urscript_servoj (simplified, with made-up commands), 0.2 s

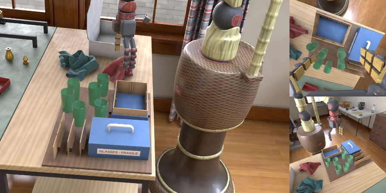R joints -7 4 24 106 0 45 7, 516 60 1049, 0 0 -100, 0 100 0, 132. Torso joints 259. Camera 928 1211 1729, -34 -75 -57, -93 35 11
servoj([-0.1205, 0.0783, 0.4231, 1.8475, -0.0001, 0.7898, 0.1204])
rq_move(0)
set_torso([0.259])

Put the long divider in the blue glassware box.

servoj([-0.1222, 0.0794, 0.4222, 1.8460, -0.0013, 0.7923, 0.1231])
rq_move(77)
